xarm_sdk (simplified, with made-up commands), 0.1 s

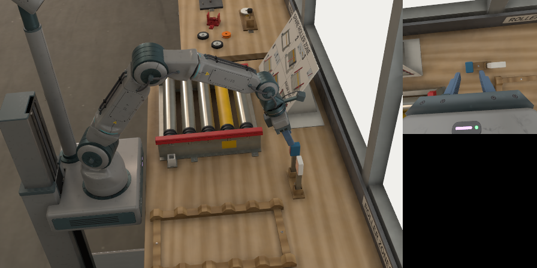R 672 -5 188, 35 0 -94, 0 -100 0, 44. Base. Camera 392 -1305 1367, 0 75 -66, 100 -6 -7
arm.set_servo_cartesian([672.3, -4.9, 188.5, 179.9, -20.7, 0.0])
arm.set_gripper_position(336)
base.move(0.0, 0.0, 0.0)

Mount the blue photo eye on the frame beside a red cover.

arm.set_servo_cartesian([674.5, -4.4, 183.4, 179.9, -20.7, 0.0])
